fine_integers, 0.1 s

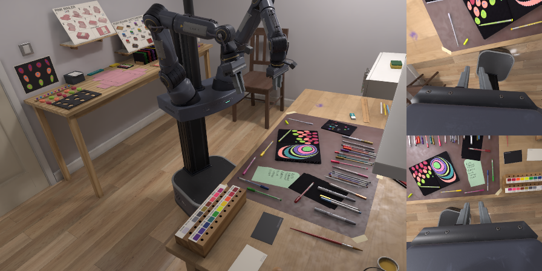R 526 -140 364, 30 5 -95, 35 -93 7, 20. L 419 194 249, -12 16 -98, 2 -99 -16, 20. Base. Camera 1362 -859 820, -73 45 -51, 57 81 -10
52559,-14046,36394,30401,5749,4893,1971,41862,19400,24931,-29765,-447,1797,2039,0,0,0

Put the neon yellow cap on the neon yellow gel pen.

52576,-14055,36386,30407,5751,4886,1971,42050,20690,21187,-29420,1121,3613,2039,-1,0,0
